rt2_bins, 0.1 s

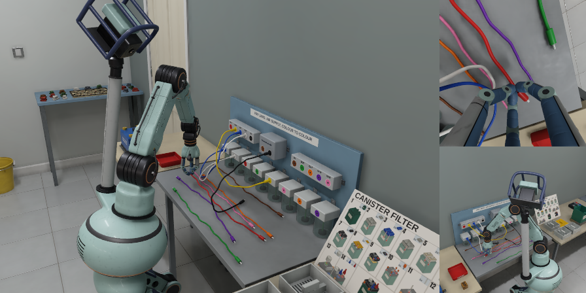R 315 293 60, -1 0 -100, -50 86 0, 0, tips 0 -2 146, 10 8 146, -6 3 142. Base. Camera -397 -1257 871, 46 81 -37, 87 -49 0

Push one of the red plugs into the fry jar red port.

0 128 128 135 128 128 124 169 128 129 127 127 127 127 129 128 127 128 128 128
